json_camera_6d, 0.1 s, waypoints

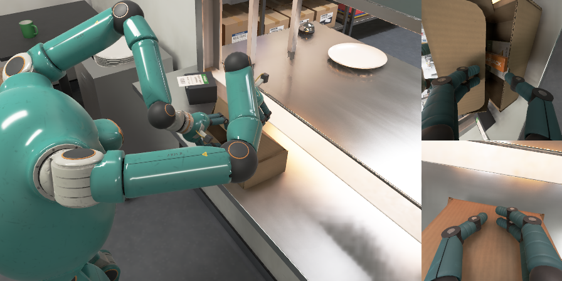R 142 -69 1209, 31 54 78, 69 44 -57, 14, tips 0 -16 146, 12 15 146, -12 15 147. L 35 -12 1165, 68 23 69, -52 82 24, 43, tips 0 32 145, 12 -29 146, -12 -28 146. Base. Camera 1737, -1 -78 -62
{"right": {"position": [0.142, -0.069, 1.209], "rotation": [0.653, -0.718, 0.241, 0.693, 0.438, -0.573], "gripper": 0.014, "thumb": [0.000, -0.016, 0.146], "index": [0.012, 0.015, 0.146], "middle": [-0.012, 0.015, 0.147]}, "left": {"position": [0.035, -0.012, 1.165], "rotation": [0.514, 0.524, -0.679, -0.517, 0.821, 0.242], "gripper": 0.043, "thumb": [0.000, 0.032, 0.145], "index": [0.012, -0.029, 0.146], "middle": [-0.012, -0.028, 0.146]}, "base": [0.000, 0.000, 0.000]}

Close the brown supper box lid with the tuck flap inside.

{"right": {"position": [0.119, -0.079, 1.182], "rotation": [0.668, -0.707, 0.232, 0.679, 0.450, -0.580], "gripper": 0.013, "thumb": [0.000, -0.016, 0.146], "index": [0.012, 0.015, 0.146], "middle": [-0.012, 0.013, 0.146]}, "left": {"position": [0.035, -0.013, 1.167], "rotation": [0.522, 0.520, -0.676, -0.512, 0.825, 0.239], "gripper": 0.046, "thumb": [0.000, 0.032, 0.145], "index": [0.012, -0.031, 0.146], "middle": [-0.012, -0.031, 0.146]}, "base": [0.000, 0.000, -0.001]}
